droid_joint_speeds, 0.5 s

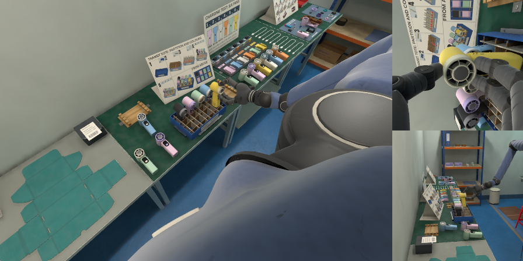R joints 76 92 -138 110 40 -7 -99, 595 -647 992, 92 12 -38, -39 8 -92, 42, tips 0 -32 176, 15 33 178, -15 32 178. Torso joints 917. Base. Camera 107 -57 1720, 43 -35 -83, -64 -77 0

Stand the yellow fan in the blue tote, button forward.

[-0.15, -0.14, -0.06, -0.05, 0.35, -0.05, -0.14, 0.82, 0.000, 0.000, 0.000, 0.000, 0.000, 0.000, 0.000, 0.000, 0.000, -0.003, 0.000, 0.000, 0.000]
